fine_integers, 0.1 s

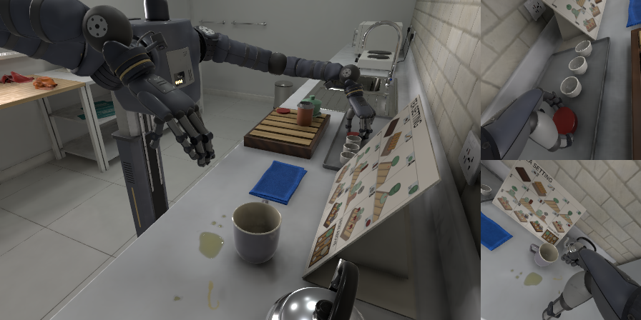R 388 -412 1124, 0 0 -100, 100 0 0, 96, tips 15 -12 123, 21 106 124, 4 106 125, -13 107 122, -28 104 102. L 668 283 925, 0 0 -100, -70 72 0, 52, tips 15 -13 124, 24 -80 126, 6 -81 125, -10 -40 63, -21 -40 57. Base. Camera 681 -808 1364, -35 80 -48, 92 40 0
38812,-41163,112449,-22212,-22212,-2,9600,1493,-1206,12306,2111,10567,12423,395,10634,12532,-1255,10670,12162,-2815,10437,10222,66828,28262,92490,11800,-29072,9,5227,1540,-1306,12445,2355,-7996,12567,648,-8069,12528,-981,-4010,6255,-2093,-3958,5671,0,0,0

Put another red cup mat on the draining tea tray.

38800,-41165,112455,-22212,-22218,1,9600,1492,-1200,12307,2112,10562,12425,393,10631,12533,-1256,10666,12164,-2816,10434,10224,66840,28258,92976,11771,-29084,-1,3689,1531,-2399,12344,2330,-7322,12529,644,-7290,12388,-983,-4013,5985,-2044,-3957,5477,1,0,5
